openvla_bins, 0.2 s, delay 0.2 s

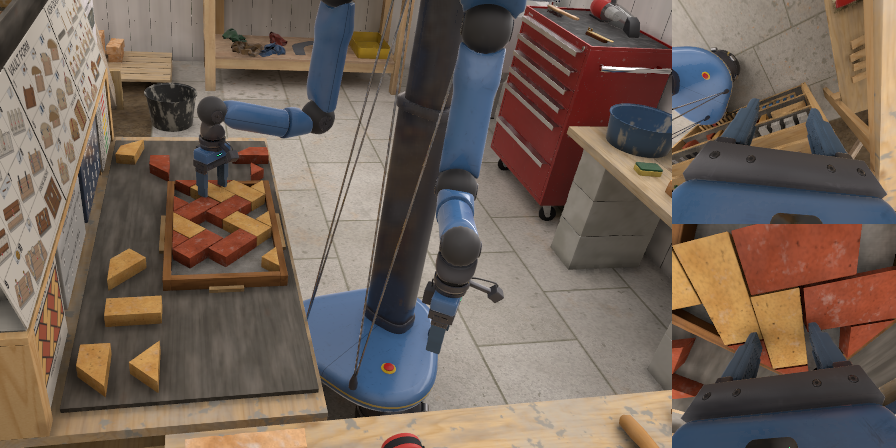R -339 -102 1755, -10 84 54, -55 41 -73, 66. L 210 227 1311, -10 83 54, -37 48 -80, 66. Base. Camera 971, 10 -83 -54

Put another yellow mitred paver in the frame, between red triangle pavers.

117 118 133 127 137 134 180 128 128 128 128 128 128 180 128 128 128
